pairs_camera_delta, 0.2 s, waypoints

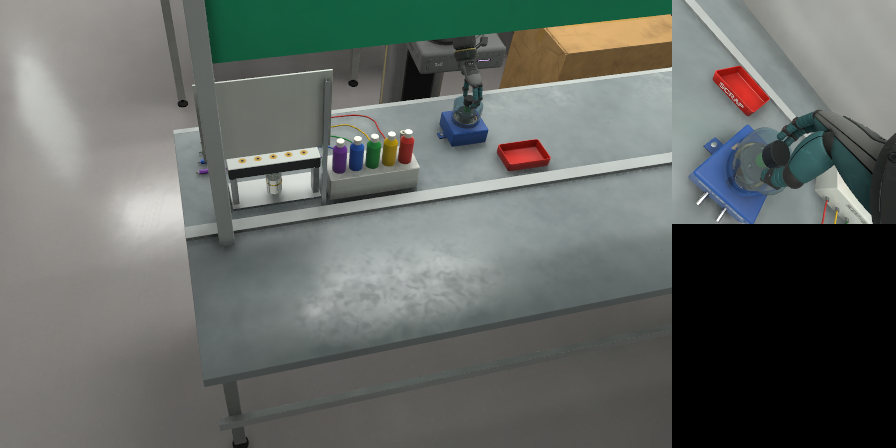R 387 -361 1864, -3 67 74, 28 72 -64, 44, tips 13 11 104, 20 68 106, 6 67 105. Base. Camera 1249, 3 -67 -74

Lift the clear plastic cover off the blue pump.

position x=+0 y=+0 z=+0 rotation rx=-0.4 ry=+6.3 rz=+7.0 thumb thumb_x=+0 thumb_y=-1 thumb_z=+0 middle middle_x=+0 middle_y=+1 middle_z=+0 | base forward=+0 left=+0 turn_left=+0.0
